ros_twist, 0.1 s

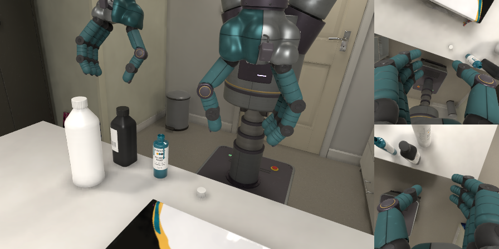R 674 -353 991, 34 -1 -94, 27 -96 10, 90, tips 0 -62 232, 37 56 234, 0 56 234, -37 57 234. L 774 121 966, -1 0 -100, 34 -94 0, 94, tips 0 64 232, 37 -58 235, 0 -58 235, -37 -58 235. Camera 1301 234 1199, -82 -39 -42, -46 89 6

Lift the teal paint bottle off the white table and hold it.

right_twist: {linear: {x: -0.055, y: 0.180, z: -0.049}, angular: {x: 0.02, y: -0.57, z: -0.24}}
right_gripper: {position: 0.092}
right_thumb: {thumb_x: 0.000, thumb_y: 0.000, thumb_z: 0.000}
right_index: {index_x: 0.000, index_y: 0.000, index_z: 0.000}
right_middle: {middle_x: 0.000, middle_y: 0.000, middle_z: 0.000}
right_ring: {ring_x: 0.000, ring_y: 0.000, ring_z: 0.000}
left_twist: {linear: {x: 0.027, y: -0.044, z: -0.058}, angular: {x: 0.01, y: 0.05, z: 0.19}}
left_gripper: {position: 0.093}
left_thumb: {thumb_x: 0.000, thumb_y: 0.000, thumb_z: 0.000}
left_index: {index_x: 0.000, index_y: 0.000, index_z: 0.000}
left_middle: {middle_x: 0.000, middle_y: 0.000, middle_z: 0.000}
left_ring: {ring_x: 0.000, ring_y: 0.000, ring_z: 0.000}
